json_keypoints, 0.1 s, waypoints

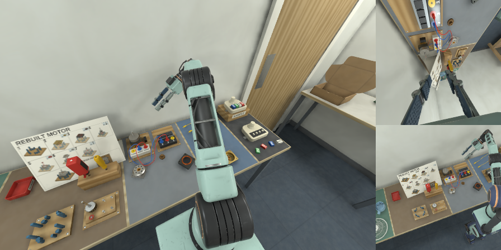R 631 5 316, -9 80 -60, -99 -11 1, 45. Base. Camera -5 101 758, 65 -30 -70, -41 -91 0
{"arm": {"points": [642.1, -91.0, 387.5, 663.5, 8.0, 315.6, 599.2, 1.1, 316.1]}, "base": [0.0, 0.0, 0.000]}

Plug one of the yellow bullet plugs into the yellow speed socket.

{"arm": {"points": [641.8, -91.5, 388.1, 663.3, 7.6, 316.1, 598.9, 0.7, 316.6]}, "base": [0.1, -51.9, 0.000]}
